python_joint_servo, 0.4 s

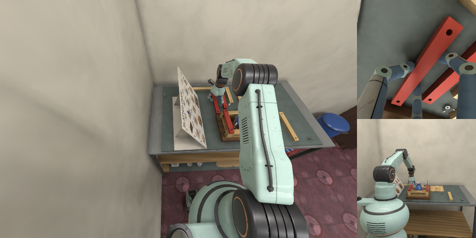R joints 8 62 62 0 51 83, 642 -87 27, 1 -1 -100, -1 -100 1, 58, tips 0 -12 146, 42 26 147, -42 26 147. Torso joints 319. Base. Camera 38 206 737, 54 -3 -84, -5 -100 0
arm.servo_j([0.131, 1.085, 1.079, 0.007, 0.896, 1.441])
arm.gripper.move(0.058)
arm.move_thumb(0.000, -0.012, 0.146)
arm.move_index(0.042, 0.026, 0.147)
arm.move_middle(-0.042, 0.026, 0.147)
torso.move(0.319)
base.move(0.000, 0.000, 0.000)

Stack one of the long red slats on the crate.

arm.servo_j([0.131, 1.063, 1.089, 0.007, 0.908, 1.441])
arm.gripper.move(0.043)
arm.move_thumb(0.000, -0.008, 0.144)
arm.move_index(0.042, 0.022, 0.147)
arm.move_middle(-0.041, 0.022, 0.147)
